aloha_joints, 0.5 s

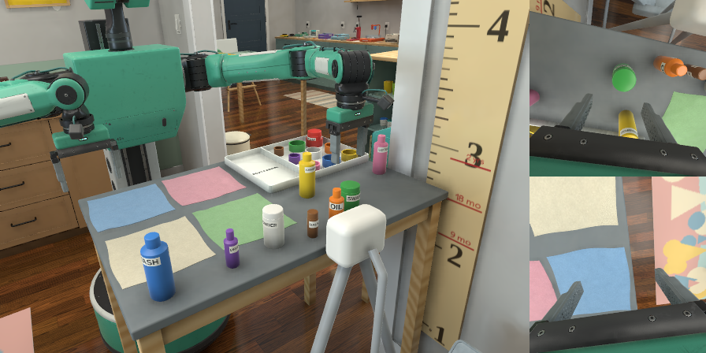R joints 92 54 -82 127 -83 97 -107, 451 -220 131, 0 0 -100, 0 -100 0, 110. L joints 97 37 -91 63 93 -95 27, 744 327 142, 0 0 -100, 0 -100 0, 75. Torso joints 519. Base. Camera 1374 -317 489, -77 49 -41, 55 83 -5
[1.690, 0.643, -1.587, 1.103, 1.631, -1.658, 0.464, 0.68, 1.609, 0.948, -1.424, 2.210, -1.449, 1.700, -1.870, 1.00, 0.519, 0.000, 0.000, 0.000]

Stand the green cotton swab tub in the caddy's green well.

[1.626, 0.595, -1.586, 1.038, 1.597, -1.596, 0.445, 0.68, 1.609, 0.949, -1.423, 2.211, -1.448, 1.700, -1.870, 1.00, 0.519, 0.000, 0.000, 0.000]
